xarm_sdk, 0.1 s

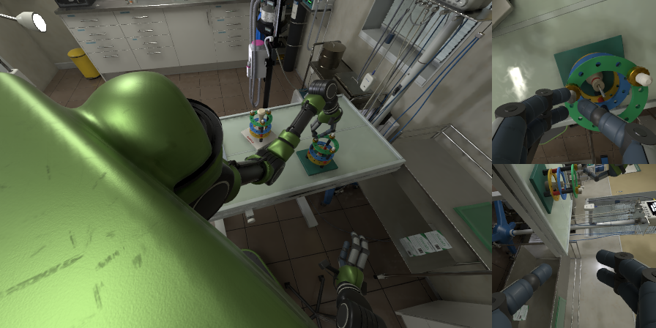R 408 -72 198, 90 40 -17, 16 7 99, 49, tips 0 -34 145, 12 33 146, -12 33 146. L 694 293 198, -2 2 -100, 73 -69 -3, 8, tips 0 13 144, 12 -12 145, -12 -13 145. Base. Head 52 57. Camera 76 56 812, 34 43 -84, 79 -62 0
right.set_servo_cartesian([407.7, -72.1, 197.7, 99.8, -0.3, 114.2])
right.set_gripper_position(332)
right.move_thumb(0.0, -33.6, 145.2)
right.move_index(11.5, 32.8, 146.4)
right.move_middle(-11.5, 32.8, 146.4)
left.set_servo_cartesian([693.7, 292.8, 197.7, -178.3, 0.0, 46.6])
left.set_gripper_position(53)
left.move_thumb(0.0, 12.6, 143.7)
left.move_index(11.5, -12.2, 145.5)
left.move_middle(-11.5, -12.6, 145.5)
base.move(0.0, 0.0, 0.0)
head.move(51.9, 56.6)

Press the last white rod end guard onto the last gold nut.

right.set_servo_cartesian([407.9, -72.0, 197.4, 99.8, -0.3, 114.2])
right.move_thumb(0.0, -33.8, 145.2)
right.move_index(11.5, 33.1, 146.4)
right.move_middle(-11.5, 33.1, 146.4)
left.set_servo_cartesian([692.0, 292.7, 187.8, -178.3, 0.1, 46.6])
left.set_gripper_position(115)
left.move_thumb(0.0, 17.6, 145.9)
left.move_index(11.5, -16.3, 146.9)
left.move_middle(-11.5, -16.6, 146.8)
base.move(0.2, 0.0, 0.0)
